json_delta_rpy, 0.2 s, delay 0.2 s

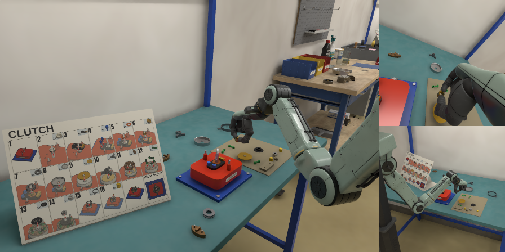R 604 -304 90, 9 8 -99, 88 -48 4, 3, tips 22 39 128, 24 69 131, 8 54 76, -13 51 67. Base. Camera 134 635 587, 56 -73 -39, -79 -61 3

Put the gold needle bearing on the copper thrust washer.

{"arm": {"position": {"x": -2.8, "y": 43.3, "z": 19.8}, "rotation": {"roll": 0.1, "pitch": 0.2, "yaw": -1.9}, "grip": 0.00}}
